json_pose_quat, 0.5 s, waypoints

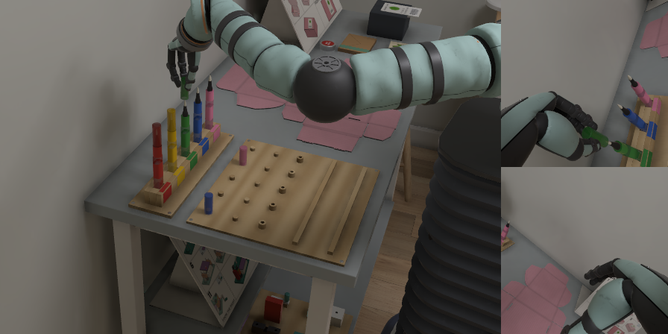R 419 -157 423, 0 0 -100, 100 0 0, 81, tips 13 -10 103, 18 89 104, 3 90 105. L 629 282 196, 0 0 -100, -94 35 0, 8, tips 12 -26 105, 21 -48 106, 5 -47 105. Base. Camera -19 1213 765, 39 -73 -56, -87 -50 5
{"right": {"position": [0.419, -0.157, 0.423], "rotation": [0.000, -0.707, -0.708, 0.000], "gripper": 0.081, "thumb": [0.013, -0.010, 0.103], "index": [0.018, 0.089, 0.104], "middle": [0.003, 0.090, 0.105]}, "left": {"position": [0.629, 0.282, 0.196], "rotation": [0.001, 0.570, -0.822, -0.001], "gripper": 0.008, "thumb": [0.012, -0.026, 0.105], "index": [0.021, -0.048, 0.106], "middle": [0.005, -0.047, 0.105]}, "base": [0.000, 0.000, 0.000]}

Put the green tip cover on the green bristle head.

{"right": {"position": [0.419, -0.156, 0.423], "rotation": [0.001, -0.707, -0.707, 0.000]}, "left": {"position": [0.629, 0.280, 0.168], "rotation": [0.003, 0.569, -0.823, 0.000], "gripper": 0.000, "thumb": [0.013, -0.035, 0.103], "index": [0.019, -0.041, 0.104], "middle": [0.005, -0.045, 0.105]}}
